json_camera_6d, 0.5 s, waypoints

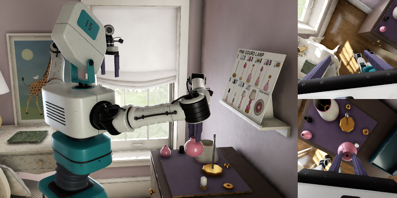R 206 172 1200, 0 97 24, 47 21 -85, 37. L -237 -153 1624, 0 97 25, 70 17 -70, 128. Base. Camera 1544, 0 -97 -25
{"right": {"position": [0.206, 0.172, 1.200], "rotation": [0.881, -0.113, 0.460, 0.473, 0.215, -0.854], "gripper": 0.037}, "left": {"position": [-0.237, -0.153, 1.624], "rotation": [0.718, -0.173, 0.675, 0.696, 0.174, -0.696], "gripper": 0.128}, "base": [0.000, 0.000, 0.000]}

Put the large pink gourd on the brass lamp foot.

{"right": {"position": [0.308, 0.070, 1.257], "rotation": [0.961, -0.068, 0.268, 0.276, 0.234, -0.932], "gripper": 0.000}, "left": {"position": [-0.238, -0.153, 1.624], "rotation": [0.718, -0.172, 0.675, 0.696, 0.173, -0.696], "gripper": 0.128}, "base": [0.000, 0.000, 0.000]}
